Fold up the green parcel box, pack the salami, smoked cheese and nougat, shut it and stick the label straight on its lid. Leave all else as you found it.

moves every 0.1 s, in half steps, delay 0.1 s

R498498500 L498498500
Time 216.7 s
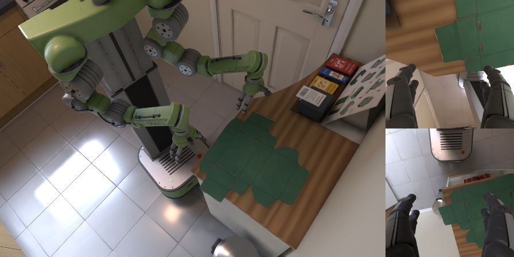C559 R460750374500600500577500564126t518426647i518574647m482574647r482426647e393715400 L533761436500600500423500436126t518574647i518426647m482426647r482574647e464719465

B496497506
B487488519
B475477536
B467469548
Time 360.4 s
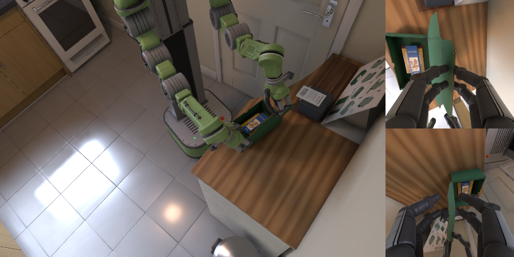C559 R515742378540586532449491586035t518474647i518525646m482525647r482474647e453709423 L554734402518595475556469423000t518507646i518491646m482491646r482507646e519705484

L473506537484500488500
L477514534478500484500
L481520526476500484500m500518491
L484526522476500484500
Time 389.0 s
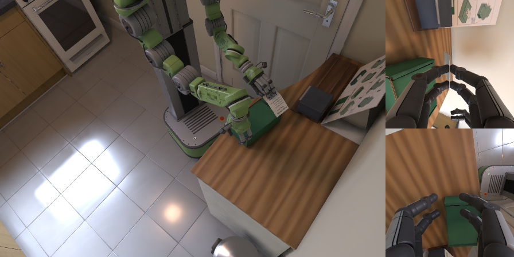C559 R513755389500600500440500580039t519470647i518525647m482528647r482473647e462719440 L550753436557537427523407470000t519505645i518494645m482495646r482506645e495746555

Rt500505500i500495500m500494500r500506500 L403508442
Rt500505500i500495500m500494500r500506500 L409506448
Rt500505500i500495500m500494500r500506500 L441504469
Rt500505500i500495500m500494500r500506500 L478502490
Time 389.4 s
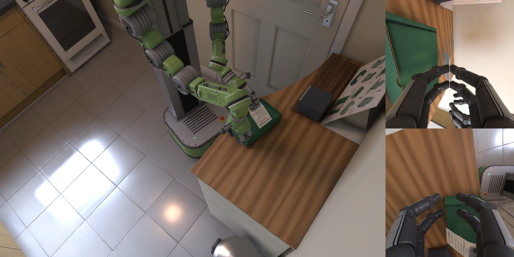C559 R513756388500600500440500580027t519476647i518520647m482521647r482480647e462719440 L530755424557537427523407470000t519505645i518494645m482495646r482506645e498748545

Rt500505500i500495500m500494500r500506500
Rt500505500i500495500m500494500r500506500
Rt500505500i500495500m500494500r500506500
Rt500505500i500495500m500494500r500506500
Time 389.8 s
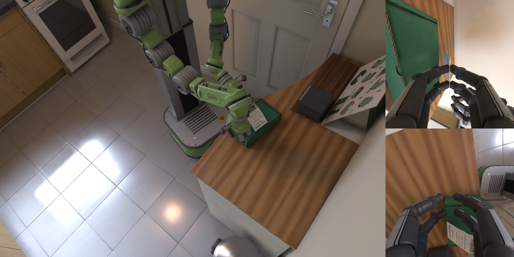C559 R513755388500600500440500580016t519482647i518514647m482514647r482487647e462719440 L527755423557537427523407470000t519505645i518494645m482495646r482506645e498748544

Rt500505500i500495500m500494500r500506500
Rt500505500i500494500m500494500r500506500
Rt500505500i500494500m500495500
Rt500505500 L498500502
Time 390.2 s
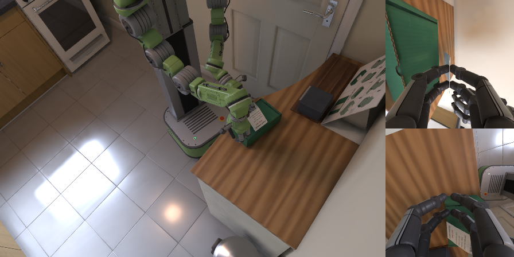C559 R513756388500600500440500580004t519488647i518508647m482508647r482493647e462719440 L527755423557538427523407470000t519505645i518494645m482495646r482506645e498748544

Rt500505500m500497499 L500508500502500496500
Rt500501500i500498499m500496498r500504498 L500516500504500494500
Rt500504498i500492496m500491496r500509496 L496526506
R504500506i500493497m500492497r500508497 L492532510
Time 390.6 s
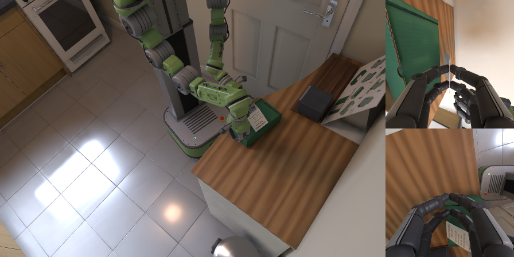C559 R513755388500600500440500580000t519492647i518506648m482507648r482493648e462719440 L527757422558537427521407469000t519505645i518494645m482495646r482506645e498748544

R528508525m500492497r500508497 L490532514504500502500
R551514543e522494520 L490526514506500504500e500502504
R561518553498498500500e528492525 L494520512510500508500e500500500
R563520553m500493497r500507497e530498525 L496518508512500510500e498498494
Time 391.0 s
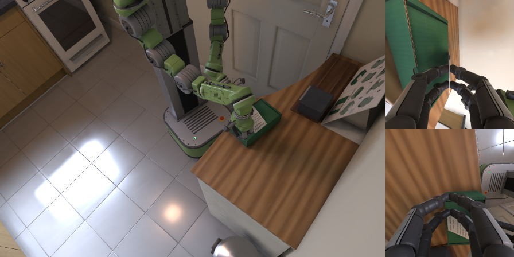C559 R518757393500600500440500580000t519492647i518505647m482506648r482494648e464719442 L525764425557540428522408466000t519505645i518494645m482495646r482506645e498749546

R561524551e532502521 Le498498494
R559528549m500494497r500506497e530500521 L498504500504500502500
R553540545
R543548539t500503499 L500502500
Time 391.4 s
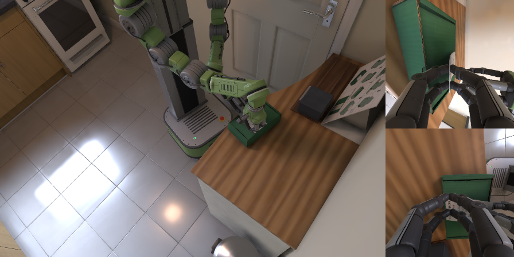C559 R532763403499600500440500580000t519492647i518505647m482506648r482494648e471718447 L525767425555546431526412461000t519505645i518494645m482495646r482506645e498748545

R524540522i500495498 L500502500
R506528508t500503498
R496522500t500503498r500505497
R494522500m500495497
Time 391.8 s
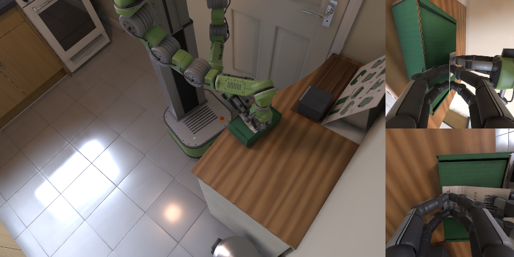C559 R538771408500600499440500580000t519492647i518505647m482506647r482494647e474720450 L525767425555547431526412461000t519505645i518494646m482495646r482506645e498748544

Rt500505498i500492496m500491496r500508496
R494522500t500510496i500486493m500484493r500514493
Rt500511495i500483492m500482492r500517492
R494520502502500502500t500511495
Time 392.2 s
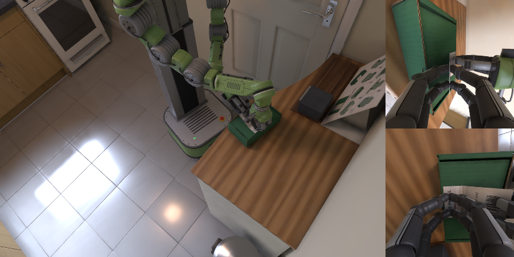C559 R538771408501600499439501580000t519493646i518504646m482506646r482495646e473720450 L525767425555547431526412461000t519505645i518494646m482495646r482506646e498748544

Rm500482492r500517492
Ri500484492 Lt500494498i500510496m500511495r500490496
Ri500483492m500481492 Lt500498499i500503499m500503499r500497499
Lt500501500i500499500m500499500r500501500
L498498500t500501500i500499500m500499500r500501500
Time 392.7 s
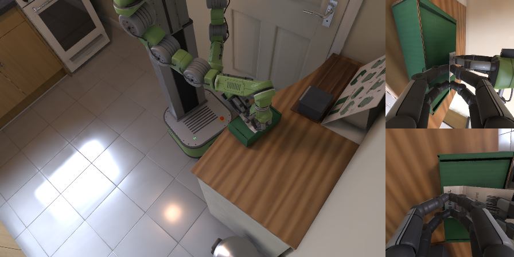C559 R538771408501600499439501580000t519493646i518504646m482506646r482495646e474720450 L525767425555547431526412461000t519506646i518493646m482494646r482507646e498748544

Rr500518492 Lt500502500i500498500m500498500r500502500
Lt500502500i500498500m500498500r500503500
Lt500507500i500494500m500492500r500507500
Rt500511495 Lt500511500i500489500m500486499r500511500
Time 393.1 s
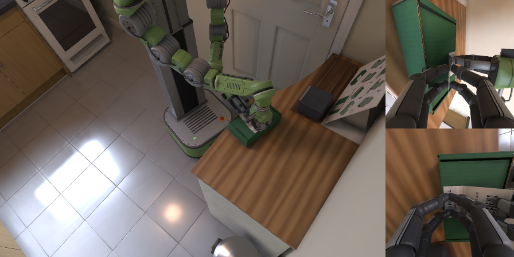C559 R538771408501600499439501580000t519493646i518504646m482506646r482495646e474720449 L525767425555547431526412461002t519508646i518491646m482491647r482509646e498748544

Lm500485499
Lt500506500m500488498
Lm500490499
Lm500491500
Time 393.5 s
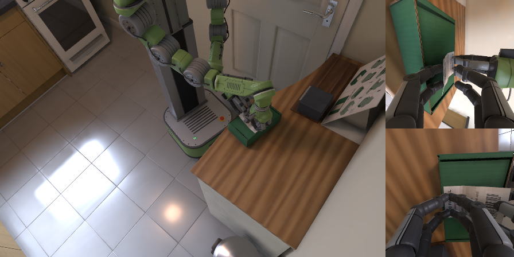C559 R538771408501600499439501580000t519493646i518504646m482506646r482495646e473720449 L525766425555546431526411462022t519519646i518481646m482481645r482519646e498748544

Lt500501500m500491501
hold
L494506506t500501501m500491502
L484504520
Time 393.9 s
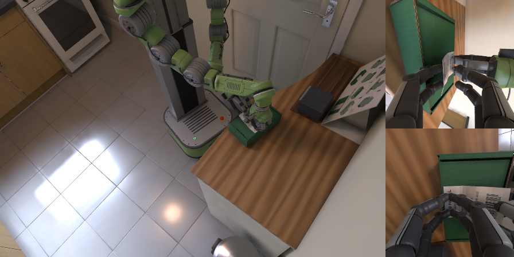C559 R538771408501600499439501580000t519493646i518504646m482506646r482495646e473720449 L525766425555546431526411462024t519520646i518480646m482480645r482519646e498748544

L469504537502502500500m500492502
Rm500481491 L449502561
L445494569m500496500
L467496543m500504500
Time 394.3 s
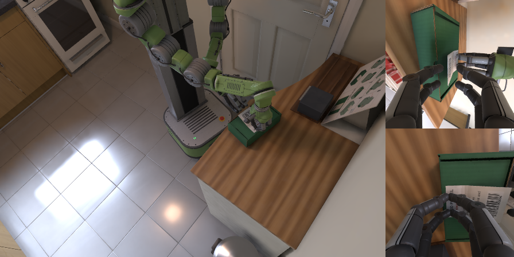C559 R538771408501600500439501580000t519493646i518503646m482506646r482495646e473720449 L518766434555547431525412461024t519520647i518480646m482473647r482519646e499748550

L490500514m500507499
L498500500
hold
R492516502t500515493i500479488m500476488r500522488 L500498504500500502500t500503500i500496501m500498500r500504501
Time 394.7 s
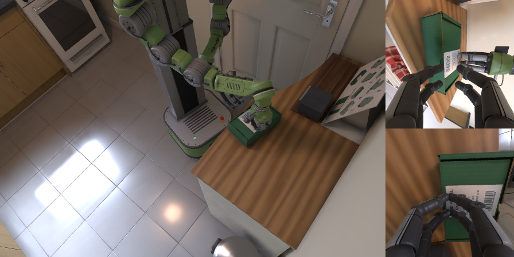C559 R538771408501600499440501580000t519493646i518503646m482506646r482496646e473720449 L515766438555547431526412461024t519520647i518480646m482479647r482519646e501747554

R492502502t500508496i500489494m500486494r500512494 L506494518502500504500t500509499i500491500m500492500r500510500
R490488508t500502499i500497498m500494498r500505498 L509488532504500504500t500514499i500486500m500486500r500515500
R477488530m500495498r500504498 L511482540504500504500t500517500i500483500m500483500r500518500
R467496547t500502499 L509480542502500504500t500518500i500481500m500481500r500519500
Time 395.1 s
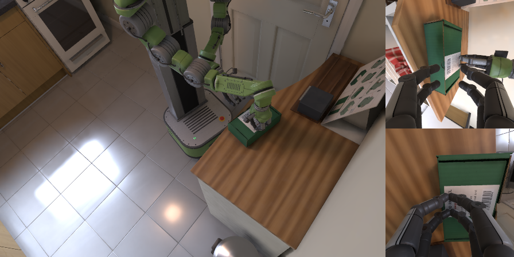C559 R537770409500600500440500580000t519492646i518504646m482506647r482494647e473720450 L517764442553549431528413459044t519531646i518470647m482470647r482530646e502746558

R473516537i500496498m500495497 L509482544502500504500t500515500i500484500m500484500r500516500
R490526514 L509482542504498504500m500490500
R498524500 L513484538504498506500
R498520500t500508497i500487494m500486494r500513494 L515486536504500506500
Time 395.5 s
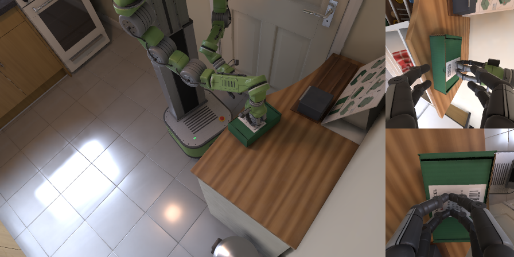C559 R534772415501600499440501580000t519492646i518505646m482507646r482495646e469725454 L519760451552553433531415457078t519548646i518453647m482453647r482547647e503744566

R496504500t500518490i500473483m500471483r500527483 L515486536504500504500
R492490506t500527482i500461470m500459470r500539470 L513486534504498504500
R480488524t500527482i500462471 L506490520
R469492539t500527483r500539471 L498494508
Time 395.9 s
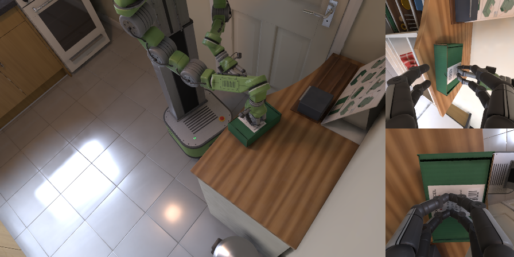C559 R533771416500600500440500580000t519494645i518503645m482505645r482495645e469725454 L522758458550556434535417455080t519548646i518452647m482453647r482548646e503741573

R473512531
R488524512m500461471
R498524500r500539471
hold
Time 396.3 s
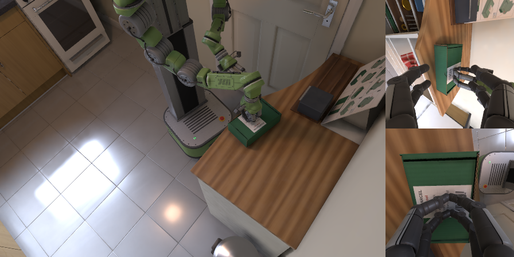C559 R529772421501600499439501580000t519494645i518503645m482505645r482496645e464729458 L521757459550556434534417456080t519548646i518452647m482453647r482548646e504740574

R498502500
R494488504 L502502498
R480484524
R469490539m500460471r500539471
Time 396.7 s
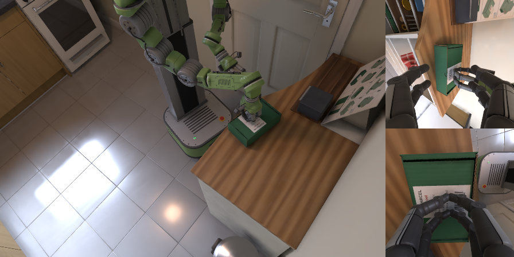C559 R529771421500600500440500580000t519494645i518503645m482505646r482496645e464728458 L522758458550556434535417455080t519548646i518452647m482453647r482548646e503740573

R473512531
R488526514
R498524502
hold
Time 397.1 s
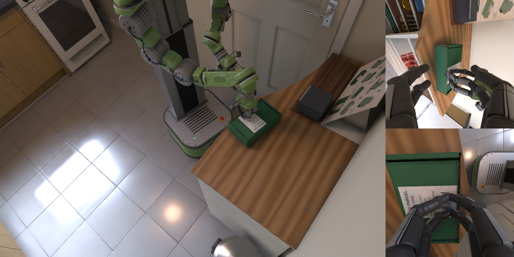C559 R525772426501600499439501580000t519494645i518503645m482504646r482495646e460731462 L521757459550556434534417456080t519548646i518452647m482453647r482548646e504740574

R500500500t500523486i500466476m500464475r500535475
R500486500t500517491i500474484m500473483r500527483
R500484498t500526483i500463471m500462470r500539470
Rm500461470
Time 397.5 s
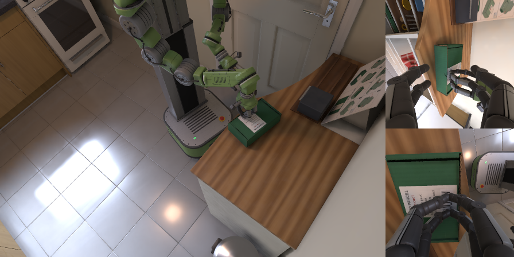C559 R525771426500600500439500580000t519494645i518503645m482505646r482495646e460731462 L522757459550556434534417455080t519548646i518452647m482453647r482548646e503740574

hold
hold
Rt500527483i500462471m500460470
hold
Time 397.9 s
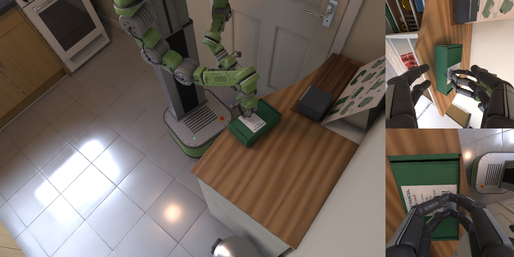C559 R525770426500600500439500580000t519494645i518503645m482505646r482495646e460730462 L522757459550556434534417455080t519548646i518452647m482453647r482548646e504740574

Rt500520488i500470480m500468479r500532479 L500502500
Rt500513492i500478487m500477486r500523486
Rt500506497i500488494m500487493r500513493 L498500500
Rt500499499i500498499m500497498r500503498
Ri500499499m500497498r500503498
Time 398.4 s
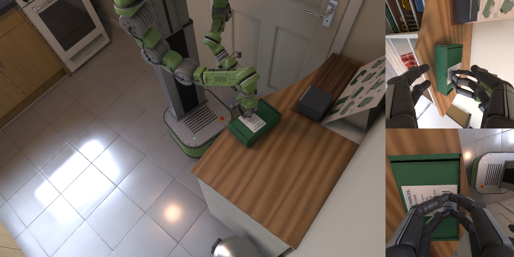C559 R525770426500600500440500580000t519493645i518503645m482505646r482495646e460730462 L522758459550556434534417455080t519548646i518452647m482453647r482548646e503740574

Rt500500499m500497498r500503498
R484478490t500497501i500504501m500502500r500498500
R461444473t500482502i500520503m500519502r500481502
R437430463498500498500t500468501i500537502m500535501r500465501
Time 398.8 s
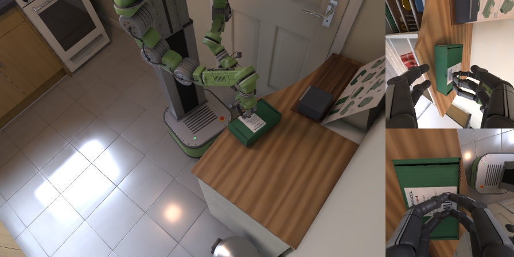C559 R523767424500600500439500580000t519489645i518506646m482507646r482493646e460729462 L522758459550556434534417455080t519548646i518452647m482453647r482548646e503740573

R419438460496500496500t500468500i500537500m500537500r500463500
R407454460494500496500i500526499m500525499r500475499
R401464462492500494500i500512499
R399472462490500494500t500498500i500504499m500503499r500497499
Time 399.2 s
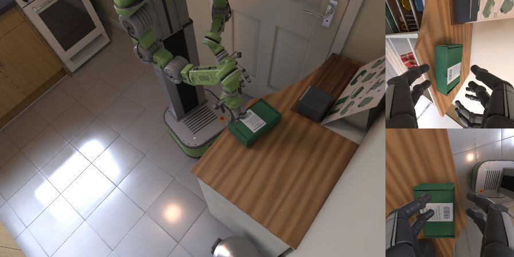C559 R506755416504600496440506580071t519456646i518543647m482543647r482457647e450725461 L522758459550556434534417455080t519548646i518452647m482453647r482548646e503740574

R399476462490500494500
R399476462490500496500t500501501i500499500r500501500
R399476462490500496500i500499500m500499500
R425482473492500496500
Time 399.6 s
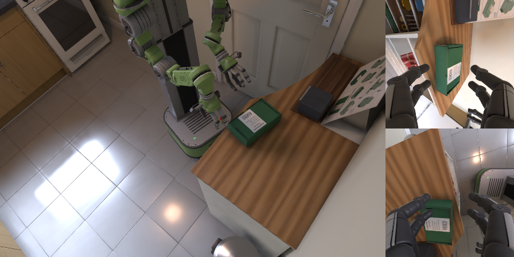C559 R485750408509599488440515579073t519455647i518544647m482544646r482456646e437726465 L522758459550556434534417455080t519548646i518452647m482453647r482548646e503740573

R462492489
Rt500501500i500499500m500499500r500501500
Re492462514
hold
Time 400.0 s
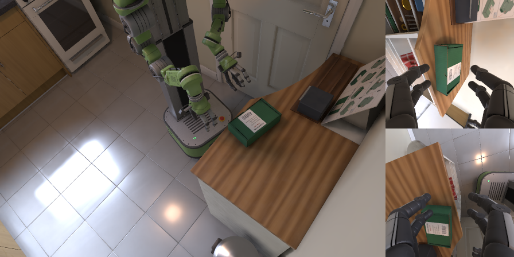C559 R478748405511598486440518578071t519456647i518544647m482544647r482456647e432727466 L522758459550556434534417455080t519548646i518452647m482453647r482548646e503740573

hold
hold
hold
hold
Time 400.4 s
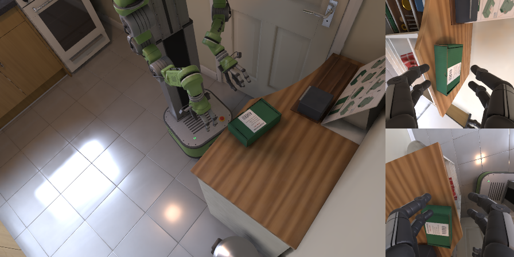C559 R478748405511598486440518578071t519457647i518543647m482543646r482457646e432727466 L522758459550556434534417455080t519548646i518452647m482453647r482548646e503740573

hold
hold
hold
hold
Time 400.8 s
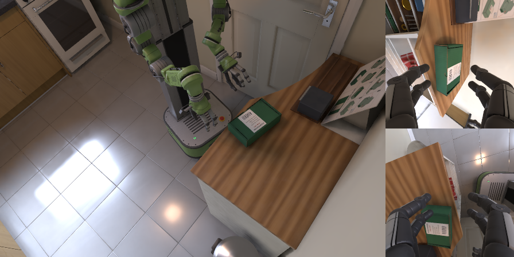C559 R478748405511598486440518578071t519457647i518543647m482543646r482457646e432727466 L522758459550556434534417455080t519548646i518452647m482453647r482548646e503740573

done
